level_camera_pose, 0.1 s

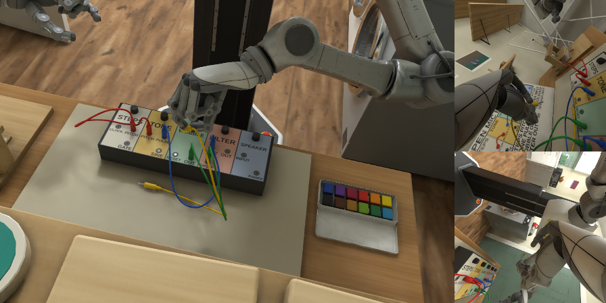R -236 495 685, 84 35 -41, 44 -1 90, 39, tips 13 13 128, 16 89 130, 6 47 80, -11 44 72. L -19 532 469, -32 82 -47, 89 43 14, 0, tips 18 -40 122, 19 -60 124, 7 -49 67, -11 -47 60. Base. Camera 1466, 7 78 62, 100 -10 0
R441624421584535459544499590039t500500500i500500500m500500500r500500500 L495633367468582453589543514000t500500500i500500500m500500500r500500500 B500500500

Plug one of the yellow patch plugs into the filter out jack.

R441624421584536459544499590039 L499633370466578448592540501000t501487494i502511494
